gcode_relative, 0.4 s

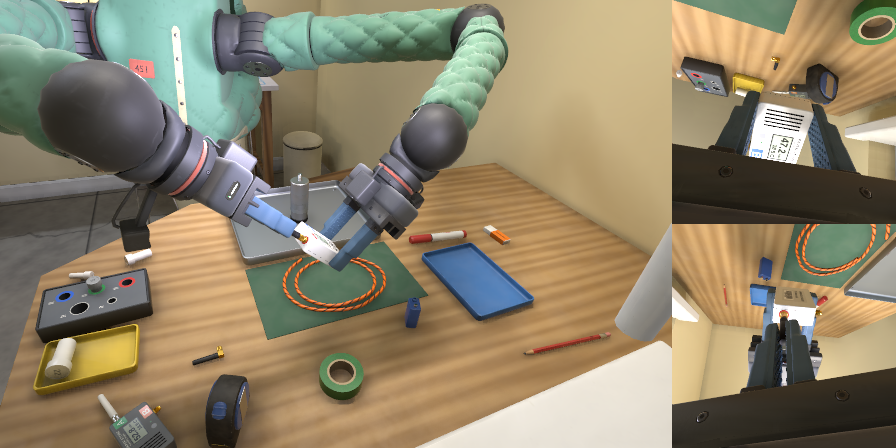R 801 386 227, -33 64 -69, -74 -63 -24, 6. L 756 450 156, 32 -62 -72, 89 45 0, 44. Camera 1176 433 486, -83 4 -56, 1 100 7

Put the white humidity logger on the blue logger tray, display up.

T1 G91 G1 X0.2 Y0.4 Z0.1 A-22.9 B22.7 C-36.8 S0.1
T2 G91 G1 X-0.4 Y0.2 Z0.2 A0.0 B0.0 C0.0 S34.5
